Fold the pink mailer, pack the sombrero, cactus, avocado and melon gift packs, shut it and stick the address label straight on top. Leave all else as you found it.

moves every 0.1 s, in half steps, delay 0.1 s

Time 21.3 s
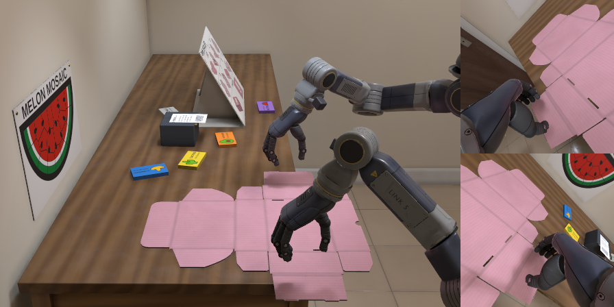C525 R538644564518598501402518493053t515513625i521580626m504581625r488581622l473583609e602624618 L537644462516599498598484489052t515487624i521420625m504420625r488419622l472417610e600636418

R506426488500498502500 L480462504512518520500
R512450464500492504500e480470486 L474482504512522524500
R516480442498486506500e480486480 L474492504514522526500
R520508432498484506500e484504480 L476500504514522526500
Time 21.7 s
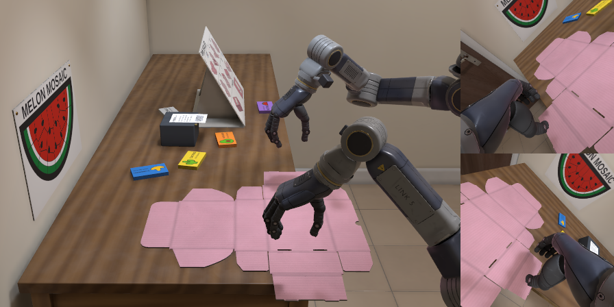C525 R540633557515599502402515487053t515513625i521580626m504581625r488581622l473583609e598618615 L531638463499600507596503473052t515487624i521420625m504420625r488419622l472417610e603639417

R520524430498486506500 L476504504514522526500
R520530430498486506500 L474504504514522526500
R520532430498484506500 L474506504514522524500
R520532430498484508500 L474504504512522524500
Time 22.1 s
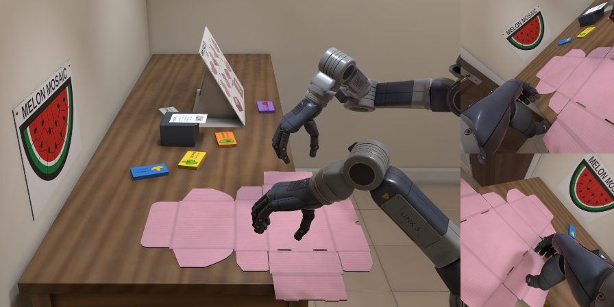C525 R544640541510599502404511476053t515513625i521580626m504581625r488581622l473583609e594622609 L524639465483597519588524459052t515487624i521420625m504420625r488419622l472417610e608647418

R520532430498484508500e488518476 L476506504512522526500
R520532430496484508500 L476506504514520526500
R520532432496486506500 L474506504514520524500
R520538438498488506500 L474508506514522526500
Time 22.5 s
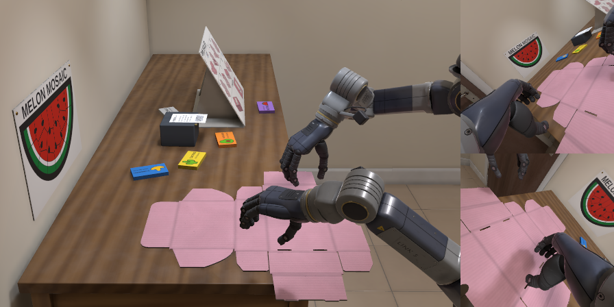C525 R548647526505600501407505465053t515513625i521580626m504581625r488581622l473583609e592627603 L517640466469590532574544449052t515487624i521420625m504420625r488419622l472417610e611653421

R516542446498488506500 L474510506514522526500
R512546464498492504500 L472514504514522526500
R508548482500496502500e508524500 L474522504512520524500
R504550494e512524506 L480544504510516520500
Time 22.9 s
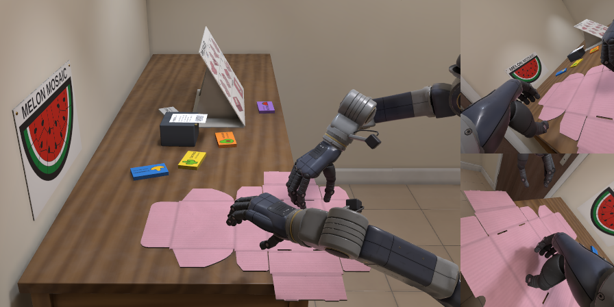C525 R550658517502600501409502459053t515513625i521580626m504581625r488581622l473583609e592632599 L511644467460579547555562444052t515487624i521420625m504420625r488419622l472417610e611657426

R502546500e514526506 L486560504506512514500
R502528502e510518504 L494542502504506508500
R500508502e504506502
R502500500e500500502
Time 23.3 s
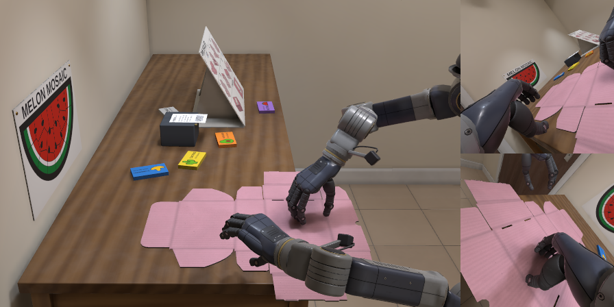C525 R550664517502600501409502459053t515513625i521580626m504581625r488581622l473583609e594636600 L508652468457574552547568443052t515487624i521420625m504420625r488419622l472417610e612660429

hold
hold
hold
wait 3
R502508500 L502508502
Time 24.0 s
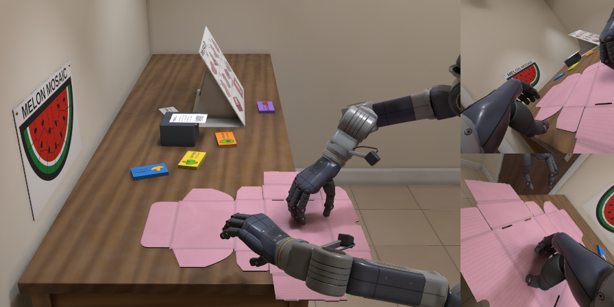C525 R550664517502600501409502459053t515513625i521580626m504581625r488581622l473583609e593635600 L508652468457574552547567443052t515487624i521420625m504420625r488419622l472417610e612660429

R504516500500500502500 L502520502
R504514500500500510500 L502526500
R506512500500500518500 L502526500
R508514500500500522500i500501500 L502526500
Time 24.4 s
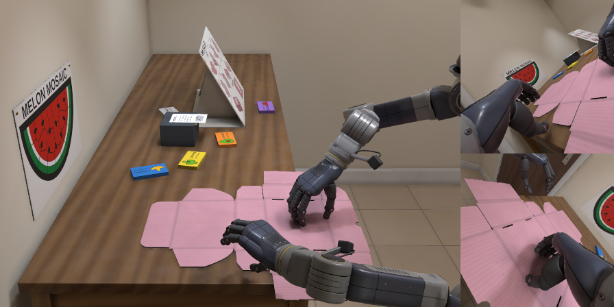C525 R550666516494600500409494459052t515512625i521579626m504581625r488581622l473583609e595638601 L509657468457574552547567443052t515487624i521420625m504420625r488419622l472417610e613661430

R508514502502500520500 L502524502
R506512502502500510500t500501499 L500514514e502502500
R502510500t500501499 L500504526
Rm500499500 L502496532
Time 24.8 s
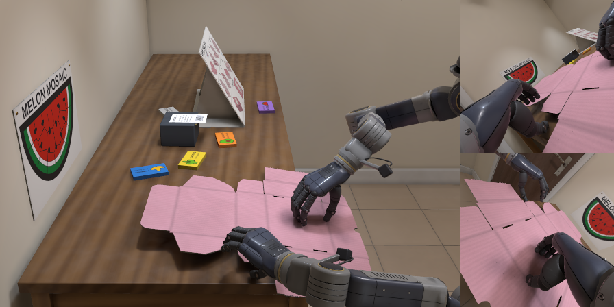C525 R551666516484599500410485459053t515513624i521580625m504581625r488581622l473583609e597640602 L509660470457574552547567443052t515487624i521420625m504420625r488419622l472417610e614662431

Ri501501500 L502498534
L500498532
L500496530
R498510502502500490500t500502501 L502494520498502500500
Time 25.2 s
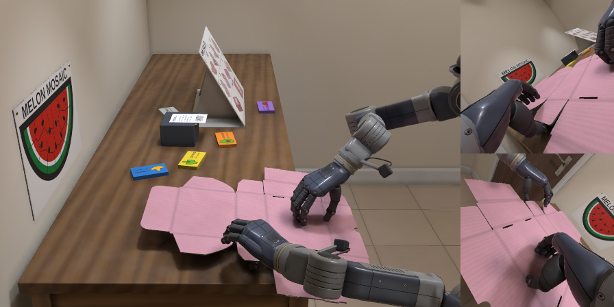C525 R551666516484599500410485459053t515512624i521580625m504581625r488581622l473583609e597640602 L509660477457574552547567443054t513489624i521420625m504420625r488419622l472417610e613663433

R496508502502498480500 L502492512498504498500t502497501
R496510500502498476500i501502500 L500490508498504496500
R498512500500500476500t500503500 L502492508496504498500t503497501
R500516500500500484500m499499501 L502492506496504498500
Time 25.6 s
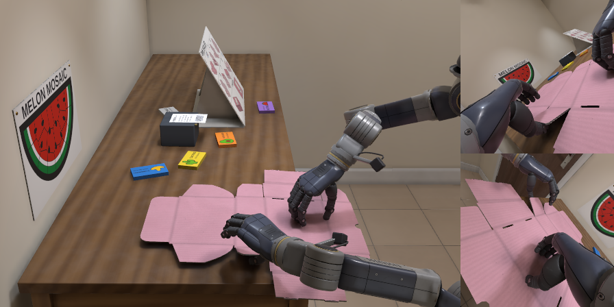C525 R550666516498600500409498458053t515512625i521579625m504580625r488581622l473583609e595638600 L509659479460576551547565440053t514487625i521420625m504420625r488419622l472417610e611661432

R502520500502500492500m499499501e498498498 L500488506496504498500
Rt500504500i501503501 L500480514492508494500
R504520502 L500474522488514490500
Rt500504500m500500502 L498472530486516490500t501499499
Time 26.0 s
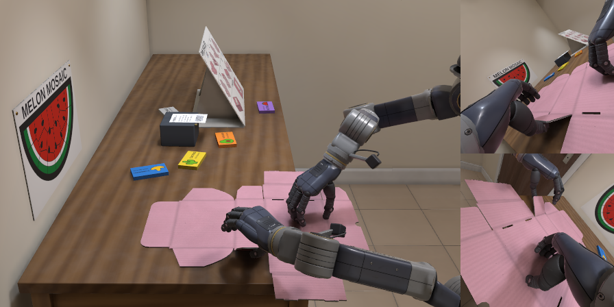C525 R550666516499600499409499458051t515513625i521579625m504580625r488581622l473583609e595637601 L509655482467580549545559433052t516487625i521420625m504420625r488419622l472417610e606656431

Ri501504501 L498474534486516492500
L500480538486516492500
Rm500501502 L500486540486516492500
L502492542486516492500t500498500
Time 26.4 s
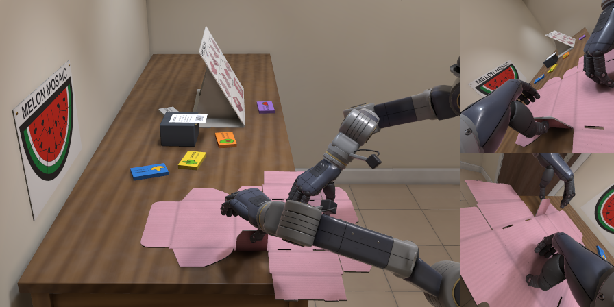C525 R550666516499600499409499458051t515513625i521579625m504580625r488581622l473583609e595637601 L509651490478587544539549422053t516487624i521420625m504420625r488419622l472417610e598647432

Ri501505500 L502498542486514494500
Rt500503499 L500504540486514494500
L502510538486516494500t500497500e472466518
Rm500501501 L502514538486516496500
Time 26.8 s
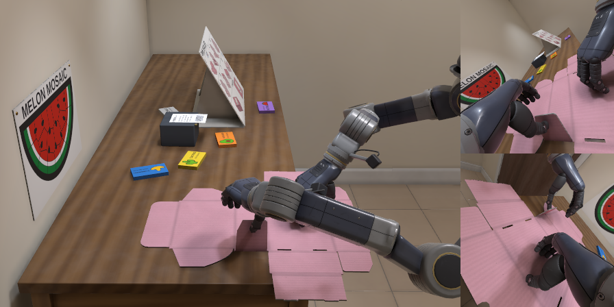C525 R550666516499600500409499458053t515513624i522582625m504580625r488581622l473583609e594637601 L510652498487592536532538413052t515487624i521420625m504420625r488419622l472417610e591640436

L502518536486514496500
Rm500502501 L502522534486514496500
Ri500501501 L502528530486514496500
Rt500503501 L502532526486514496500
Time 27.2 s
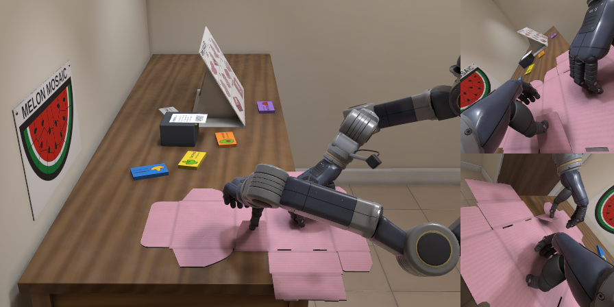C525 R550666516499600500409499458053t515514624i522582625m504580625r488581622l473583609e594637601 L511657505494596527522527406051t515486624i521420625m504420625r488419622l472417610e586635443

Ri500500501 L504532520486514498500
Ri499500500 L502518510t500499500
Ri499499500m500502501 L500506502498502500500
Lt500500501
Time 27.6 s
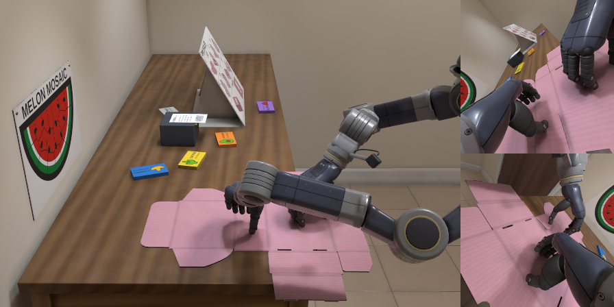C525 R550666516499600499409499458052t515514625i521582626m504580625r488581622l473583609e594637601 L511661508496598521516521404050t515485624i521420625m504420625r488419622l472417610e584632447

Ri499498500 Lt500501500
hold
Rt501502500 Lt500502500
Rt501501500i499497500 L500504500
Lt500502500
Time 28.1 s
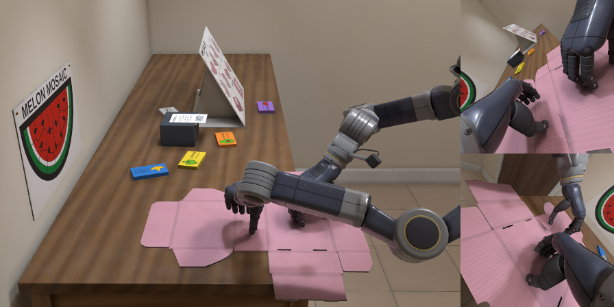C525 R550666516500600499409499458052t515514625i521582626m504580625r488581622l473583609e594637600 L511661508496598521516521404051t515486624i521420625m504420625r488419622l472417610e584632447

hold
R504522502i499497500 L500502500
Ri499496500
Rm501503502 Lt500501500
R504504502 L500478500
R504472502t501501499i499495499 L500440500
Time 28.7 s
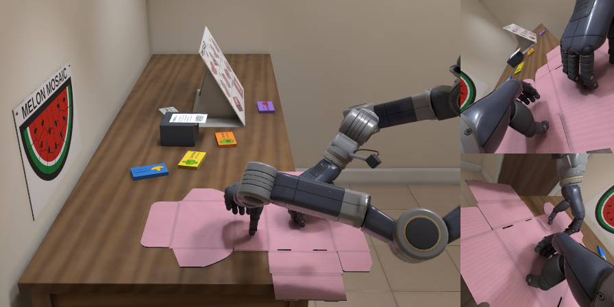C525 R550665516500600500409500458052t515514625i521581626m504580625r488581622l473583609e594637600 L511662508496598521517521404052t515487624i521420625m504420625r488419622l472417610e584632447

R496444510500498500500t500499500i500498500 L508412500500496500500
R486432522494494508500i500502500m500499499e500472522 L520410502498490498500e498468480
R476444536490492514500i501503500 L534434506496480496500t500499500
R466464550488488516500m499498498 L544468508494472496500
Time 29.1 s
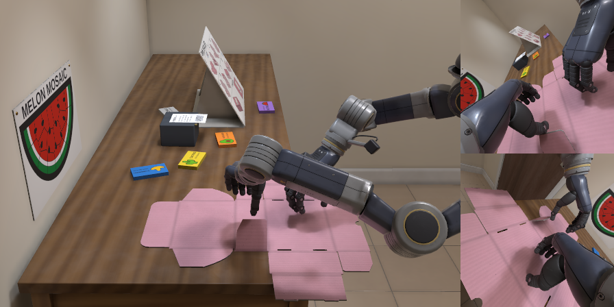C525 R547654520497600497410496456052t515514624i520579625m505582626r488581622l473583609e595632605 L513644508496598519522520405053t515487624i521420625m504420625r488419622l472417610e584627442

R458480556486486518500 L550496508492468494500
R456486556484486520500 L550506510494466494500
R456486556484486520500 L550512510494464494500
R458488556484486520500e550526532 L552514510494464494500
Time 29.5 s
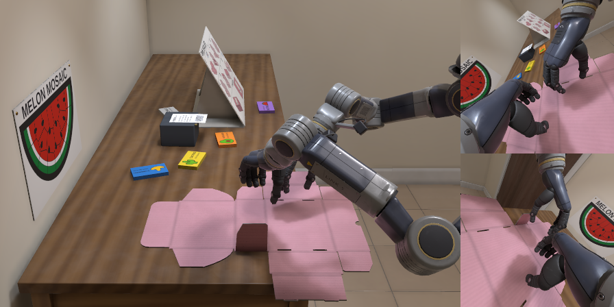C525 R537650531484598486417479448052t515513625i521580625m504580625r488581622l473583609e606639614 L524643510496599513546514412052t515487624i521420625m504420625r488419622l472417610e588633435

R458488556484488520500e546524526 L552514510494466494500
R458488558484488520500 L550514508494466494500
R456488556486486520500 L550514510492466494500
R456488556486486522500 L550514510492466494500e502502498
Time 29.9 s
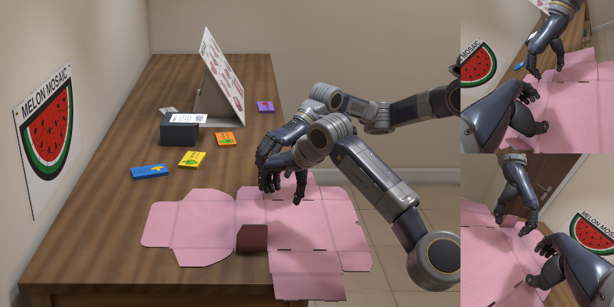C525 R527647543472592472427461444052t515513625i521580625m504580625r488581622l473583609e615644618 L535647512497600507568507427052t515487624i521420625m504420625r488419622l472417610e591637433

R456488556484486522500 L550516510494466494500e500500502
R456490556484486520500 L550520508494466494500
R456494556486486520500 L546530508494468496500
R456500554486486522500 L538542506494474496500
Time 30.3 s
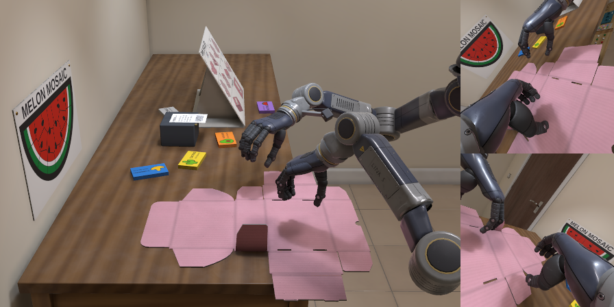C525 R517644556462582458441443443052t515513625i521580625m504580625r488581622l473583609e616648616 L545651514500600502585501447052t515487624i521420625m504420625r488419622l472417610e591638434

R464518544488490518500 L526554504496482496500
R480548526494494510500 L512560502
R492548510498496506500 L506548498
R500524502 L502522498
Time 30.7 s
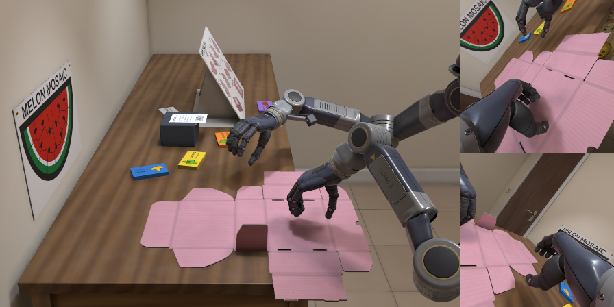C525 R510651564457575449451433444052t515513625i521580625m504580625r488581622l473583609e615653610 L550663514502600499590498457052t515487624i521420625m504420625r488419622l472417610e595645435

hold
L502498500
hold
hold
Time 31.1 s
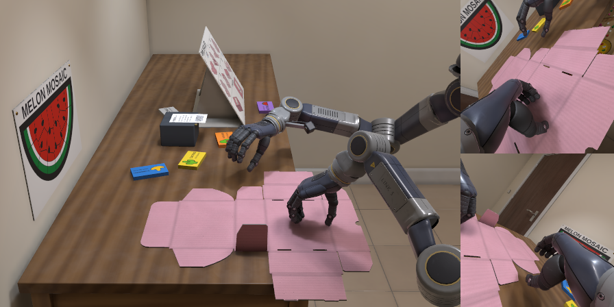C525 R510652564456574449452433443052t515513625i521580625m504580625r488581622l473583609e616654610 L550664514501600499590498457052t515487624i521420625m504420625r488419622l472417610e595645435

L502498498
R500498496 L502496498
hold
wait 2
R502508500 L504508498e500498496
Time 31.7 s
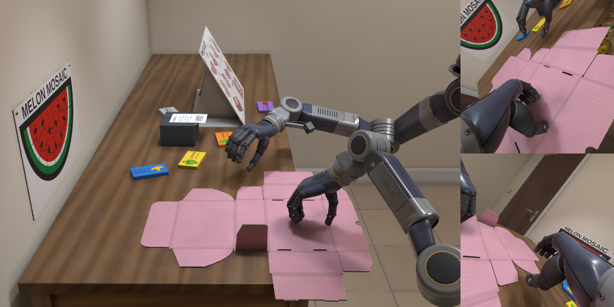C525 R509652564456574449452433443052t515513625i521580625m504580625r488581622l473583609e615653610 L550664514502600499590498457052t515487624i521420625m504420625r488419622l472417610e595645435

R504520500 L504516498500500502500
R504526498e504506498 L504514498500500510500
R502526498 L506510498500500518500
R500526500 L506512498500500520500i500499500
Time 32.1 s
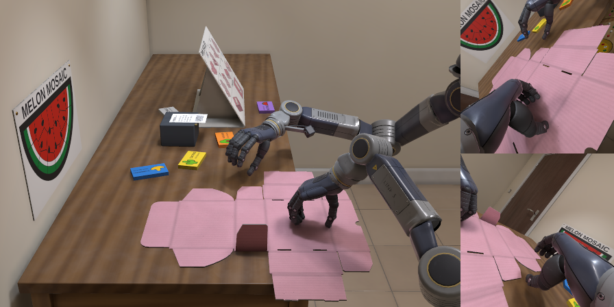C525 R510656564456574449452433443052t515513625i521580625m504580625r488581622l473583609e616655609 L550666514496600500590504457052t515487624i521421625m504420625r488419622l472417610e597647433

R500524496 L506512498500500520500
R502514486 L504512498498500512500
R502502474 Li500498500
R500498466
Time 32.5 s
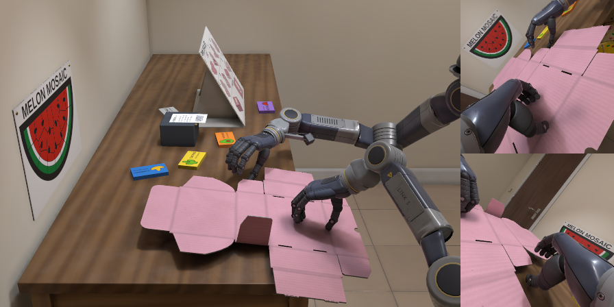C525 R510660562456574449452433443052t515513625i521580625m504580625r488581622l473583609e617657608 L551666514484599500589515456052t515487624i521421625m504420625r488419622l472417610e600649432

R500498466
R500498466 Lm499499501
R500496470 Lt499500500i500498501
R502494480 L498508498500498490500i500497501
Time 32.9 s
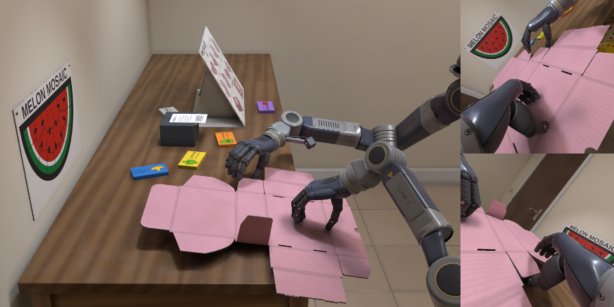C525 R509660555456574449452433443053t514512624i521580625m504580625r488581622l473583609e616658606 L550666514484599500589515456052t515487624i521421625m504420625r488419622l472417610e599649432

R502492486502498498500 L496508498500500480500
R502492488502496496500t504503500 L496510500498500476500
R502492490502496496500t505503500 L496510498498500476500
R500492492502496498500t504503500 L500516498498500484500m500498500
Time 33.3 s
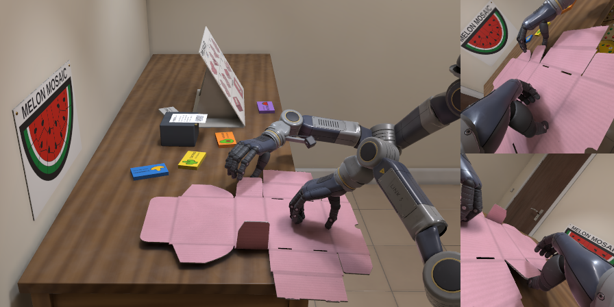C525 R509659553459576449452435442053t513512624i521580625m504580625r488581622l473583609e614656606 L550666514496600500590504457051t515487624i520421626m503421625r488419622l472417610e596647434

R500488494504496498500t503502500 L502520498498500492500i501496500
R500480486508492494500t502502500e476468514
R500472476512486492500 Lm501497501
R498470470514484490500
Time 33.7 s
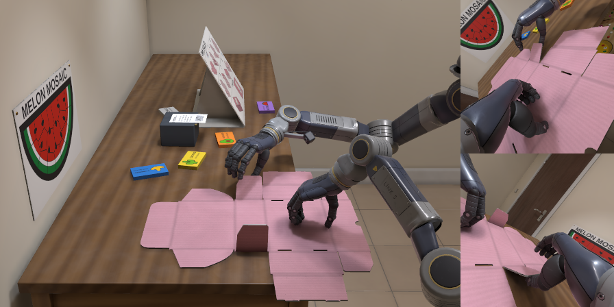C525 R510656550464579451453439436052t516513624i521580625m504580625r488581622l473583609e609650608 L550666514500600501590501457052t515487624i521421625m504420625r488419622l472417610e596647434

R498476466514484490500 Lt500500501i501496501
R500480462514484492500 Li501495501
R500486460514484492500t500502500
R500494460514484492500
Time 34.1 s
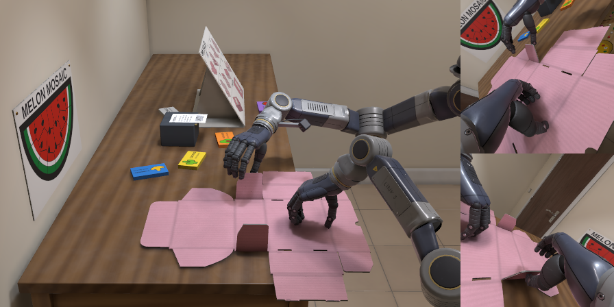C525 R510651543476586456458450424052t516513624i521580625m504580625r488581622l473583609e600640606 L550666514499600501590501457051t515486625i521421625m504420625r488419622l472417610e596647434

R500498458514484494500t499502500
R502504458514484494500 Lt500500499m500497501
R502508460514486494500
R500514464514486496500e472470472
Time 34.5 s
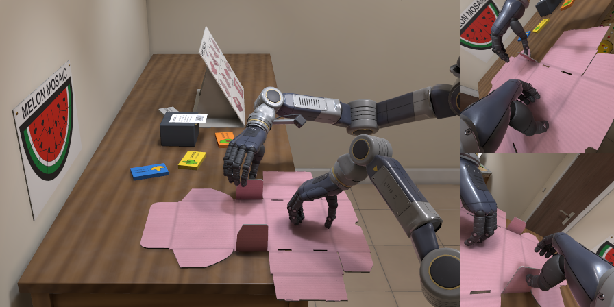C525 R510652534485592463466460415052t515513624i521580625m504580625r488581622l473583609e593634600 L550666514500600501590501457051t515486625i521420625m504420625r488419622l472417610e596647434

R500520466514486496500 Li500494500
R502524468514486496500 Lm500496501
R504528470514484496500
R502530474514484496500 Lm500497502
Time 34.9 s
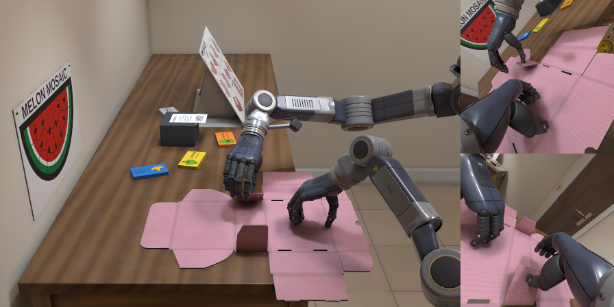C525 R511656527492596472475471408051t515514624i521580625m504580625r488581622l473583609e587629593 L550666514500600501590501457052t515486624i521420625m504420625r488419622l472417610e596647434

R502530480514488496500 Lt500501501
R502520488508492498500t500501500
hold
Lm500496502
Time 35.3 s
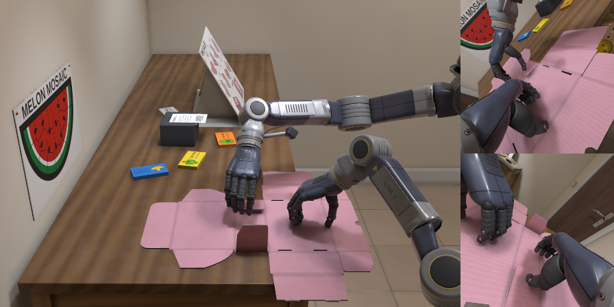C525 R511662523496598479482479404051t515514624i521580625m504580625r488581622l473583609e585627588 L550666514500600500590500457053t515487625i521417625m504420625r488419622l472417610e596646434

Lt500501500i500498501
Rt500499500
hold
R500504502 Li500499500
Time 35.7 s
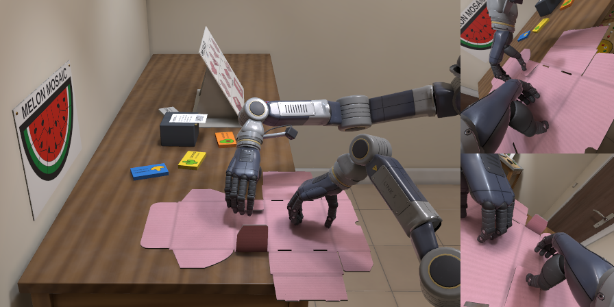C525 R511661523496598479482479404051t515514624i521580625m504580625r488581622l473583609e585627588 L550666514499600500590501457053t515486625i521418626m504420625r488419622l472417610e596646434

Lm500495502
R498504502 Li500500499
hold
R500502500t499498500 Li500501500m500495501
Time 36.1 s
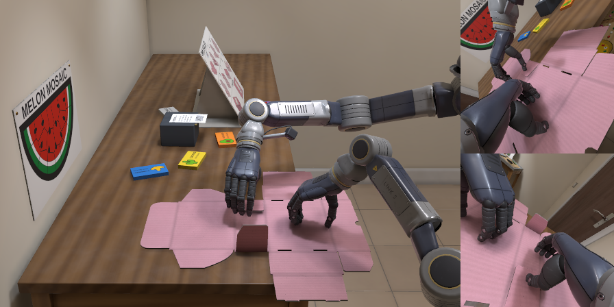C525 R511662524496598479482479404051t516514624i521580625m504580625r488581622l473583609e585627588 L550666514499600500590501457053t515487625i521418625m504420625r488419622l472417610e596646434

Li500502500
R502486508496506502500 L502512498498504496500m500494501
R504452524488516504500 L498494496498512496500t500501500
R514430532482524506500e532512568 L492480492498520498500i500503500e494480486
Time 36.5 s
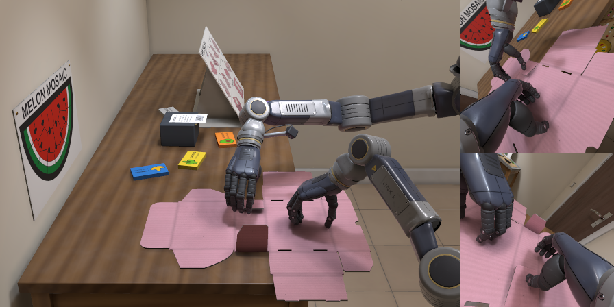C525 R511658526494597476477475406052t515513624i521580625m504580625r488581622l473583609e587628592 L549665514501600499588499453054t515487625i521419625m504417626r488419622l472417610e596646434

R532428530480528506500e544520578 L486478488500528500500i500501500m500498501e498480480
R554440522482528506500e556532576 L486484486502534500500t500499500m500503499e502488480
R574456514484528508500t500501500e568542572 L484490486502536500500m500505499e504492484
R588466506486528508500e574542564 L482494486500536500500e502490488
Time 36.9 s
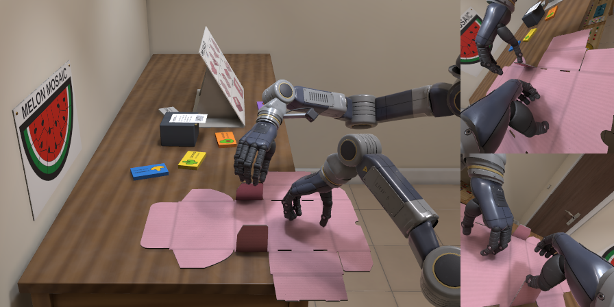C525 R521645531482592466459461417053t515513624i521580625m504580625r488581622l473583609e599635610 L546662511501600499574499433053t515487625i521420625m504418626r488419622l472417610e596642430

R594470502486526506500e574538554 L480496486500534500500e500490490
R596476498486524506500e572534544 L482498486502534500500
R598484496488522506500 L482496486502536502500
R598496490490518506500 L482496486500536502500
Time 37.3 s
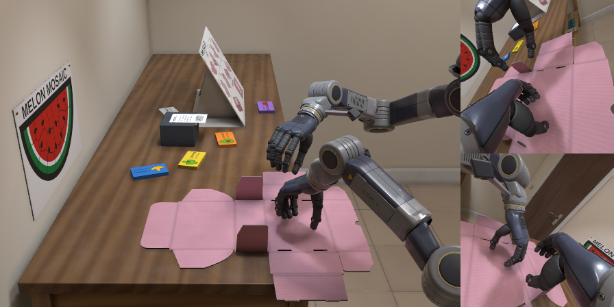C525 R541639531469587462447451431052t515513624i521580625m504580625r488581622l473583609e616643620 L541661508501600500554500416052t515487625i521420625m504420625r488419622l472417610e595640428

R594508484492512504500 L484498486500534500500
R592518482494508504500 L484500486500534500500
R592524480496506504500e570558484 L482500486500536502500
R590528480494506504500e580560476 L482502486500536502500
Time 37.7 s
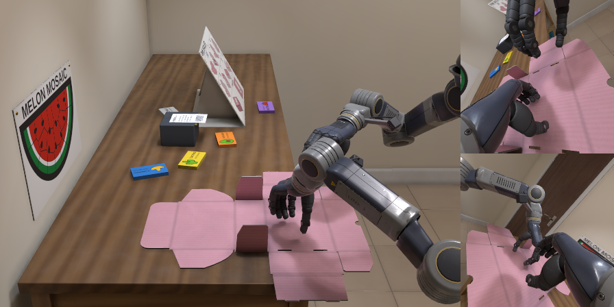C525 R561642527463584460443445438052t515513624i521580625m504580625r488581622l473583609e632656619 L537661505500600500529500404052t515487625i521420625m504420625r488419622l472417610e593638430

R586534480496506504500e594564464 L482504486500534500500
R572548484496504504500e606550462 L484508486500534500500
R546568488498502502500e606522482 L486514488500530500500
R524584492e584494506 L490520492500522500500
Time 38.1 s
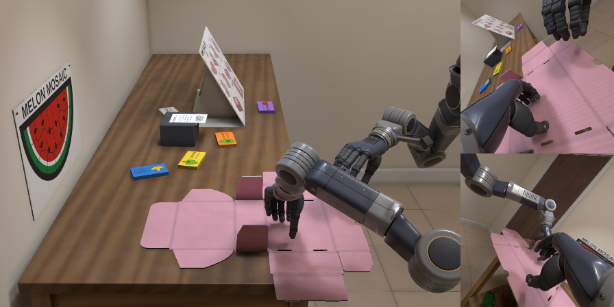C525 R576653524458581458443441443052t515513624i521580625m504580625r488581622l473583609e655666612 L533663503500600500505500400052t515487625i521420625m504420625r488419622l472417610e590635433

R510592496500500500500e548470532 L494528496
R504578500e522470534 L500526498
R504540500 L502516498
L502516498500500500500
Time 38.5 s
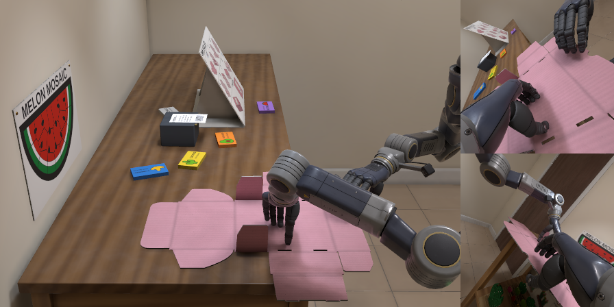C525 R577668524458580458443441443052t515513624i521580625m504580625r488581622l473583609e663661616 L532666502500600500500500400053t515488624i521420625m504420625r488419622l472417610e589635435

hold
Lt499499500
R492500500
R478500500 Lt499498500
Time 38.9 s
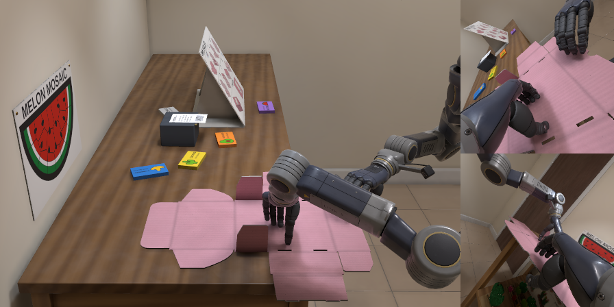C525 R576668524458581458443441443052t515513624i521580625m504580625r488581622l473583609e662662617 L532666502499600500500500400053t516488624i521420625m504420625r488419622l472417610e589635435

R468498498 Lm500499501
R470492498 Li500499501
R478482498502500498500
R486472498504504496500 Lt499497500
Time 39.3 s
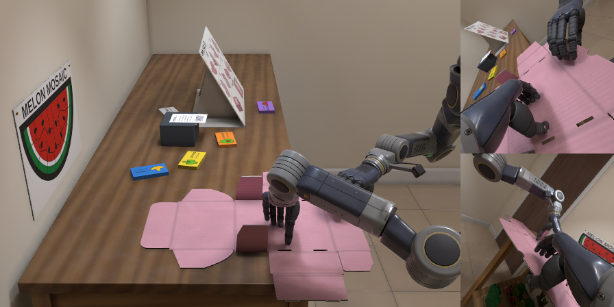C525 R571666523459582459442442442055t516510624i521580625m504580625r488581622l473583609e655663616 L532666502499600501500501400053t515488624i521420626m504420625r488419622l472417610e590635435

R488464498506508496500
R488460498506512494500t498506500 Lt499497500m500498500
R484462500508512492500t498507500
R482464500508510492500t498509500
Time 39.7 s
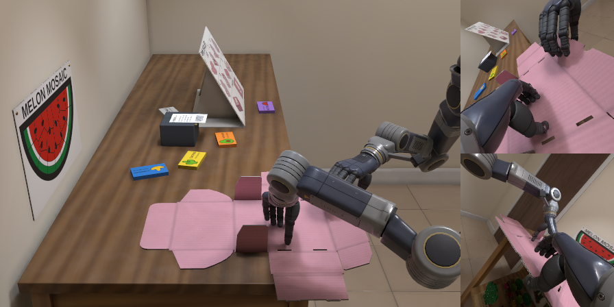C525 R568659524461585466435448444057t516508624i521580625m504580625r488581622l473583609e647668608 L532665502500600501500501400053t515487624i521420626m504419625r488419622l472417610e590635434

R478468498508510492500t498509500 L502516498i501499500
R474470498508512492500t498509500
R470474498506512492500t499509499
R466478500506512492500 Lt498497500i501499500
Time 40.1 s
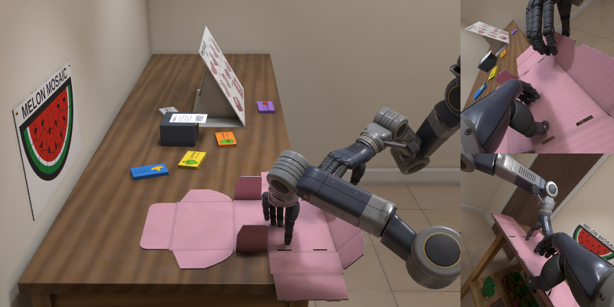C525 R563654524464590474428456447054t514512624i521580625m504580625r488581622l473583609e631666605 L532666502500600501500501400053t515487624i521420626m504419625r488419622l472417610e590635435

R462482500506512492500t500508499 Lm500501500
R460486500506510492500t500508500
R460490500506510492500t500509500 Lt498497500
R460496498506510492500
